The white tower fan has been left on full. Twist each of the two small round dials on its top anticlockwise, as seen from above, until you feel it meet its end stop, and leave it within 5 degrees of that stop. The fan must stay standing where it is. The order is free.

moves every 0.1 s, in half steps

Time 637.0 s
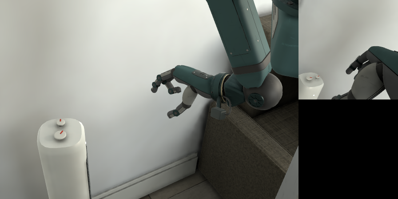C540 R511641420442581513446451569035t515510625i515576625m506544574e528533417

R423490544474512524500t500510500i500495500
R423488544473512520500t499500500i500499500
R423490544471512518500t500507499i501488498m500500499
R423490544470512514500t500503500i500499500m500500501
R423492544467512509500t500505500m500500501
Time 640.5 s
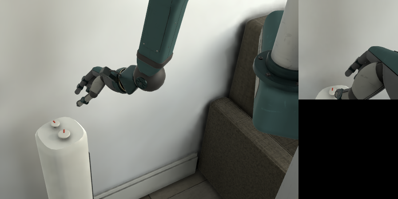C540 R459665447429568483476500597020t515522624i515571625m506543574e526547416

R502526500e500526502
R500524500e500524502
R500524500e500524502
R500524500e500524502
R500524500e500524502
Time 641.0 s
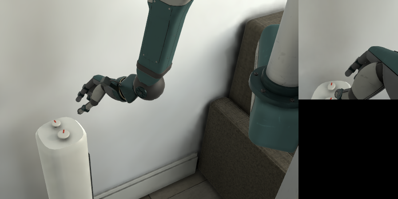C540 R459672447429568483476500597020t515522624i515571625m506543574e526553416

R500524500e500524502
R500524500e500524502
R500526500e500526502
R500526500e500526502
R502518500e500518502
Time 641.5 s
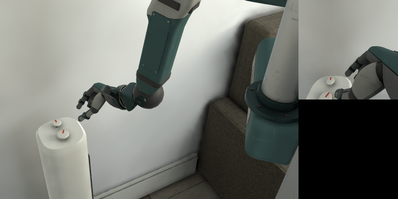C540 R459679447429568483476500597020t515522624i515571625m506543574e526560416

R502508500e500506502
hold
hold
hold
hold
